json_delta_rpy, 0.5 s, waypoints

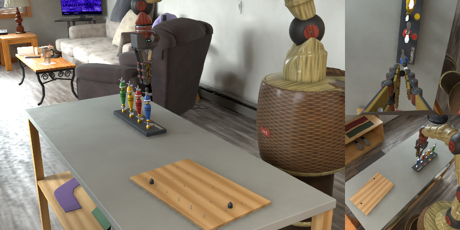R 591 -244 227, 0 1 -100, -97 -24 0, 10. Base. Camera 1149 1339 628, -37 -88 -31, -92 39 -3

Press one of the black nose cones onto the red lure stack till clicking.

{"arm": {"position": {"x": 3.9, "y": -93.4, "z": -6.1}, "rotation": {"roll": -0.5, "pitch": 0.0, "yaw": 0.0}, "grip": 0.00}}
